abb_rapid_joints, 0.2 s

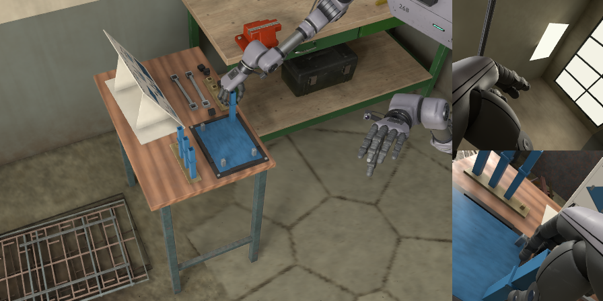R joints -15 29 81 21 -30 16, 371 -502 124, 1 1 -100, 97 -24 1, 38, tips 15 20 124, 23 72 126, 5 72 125, -12 42 61, -27 39 56. L joints 20 9 124 158 47 -167, 627 257 661, 83 35 -43, -44 -4 -90, 96, tips 15 12 123, 26 -105 124, 5 -106 125, -16 -106 122, -40 -102 103. Torso joints 728. Base. Camera 1343 612 1569, -42 -49 -76, -77 64 1
T_ROB_R: MoveAbsJ [-14.9,29.4,80.6,21.1,-29.9,15.9], vmax, fine, tool0;
T_ROB_R: g_MoveTo 37.6;
T_ROB_R: Set_thumb [14.8,19.5,124.4];
T_ROB_R: Set_index [22.7,72.1,125.6];
T_ROB_R: Set_middle [5.0,72.2,124.9];
T_ROB_R: Set_ring [-11.5,41.5,61.3];
T_ROB_R: Set_little [-27.4,38.9,56.2];
T_ROB_L: MoveAbsJ [20.4,8.9,124.2,158.0,47.5,-166.6], vmax, fine, tool0;
T_ROB_L: g_MoveTo 96.0;
T_ROB_L: Set_thumb [15.0,12.0,123.1];
T_ROB_L: Set_index [25.9,-105.4,124.4];
T_ROB_L: Set_middle [5.0,-106.2,125.3];
T_ROB_L: Set_ring [-16.1,-106.3,121.7];
T_ROB_L: Set_little [-39.7,-102.0,103.2];
Set_torso [727.8];
Set_base [0.0,0.0,0.0];

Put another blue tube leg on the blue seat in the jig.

T_ROB_R: MoveAbsJ [-16.8,31.3,84.7,20.4,-32.1,18.9], vmax, fine, tool0;
T_ROB_R: g_MoveTo 40.8;
T_ROB_R: Set_thumb [14.8,18.6,124.3];
T_ROB_R: Set_index [22.7,74.8,125.6];
T_ROB_R: Set_middle [5.0,74.5,124.9];
T_ROB_R: Set_ring [-11.6,40.6,65.1];
T_ROB_R: Set_little [-27.5,38.2,58.8];
T_ROB_L: MoveAbsJ [20.3,8.8,124.2,158.0,47.4,-166.6], vmax, fine, tool0;
Set_base [0.1,-0.2,0.0];
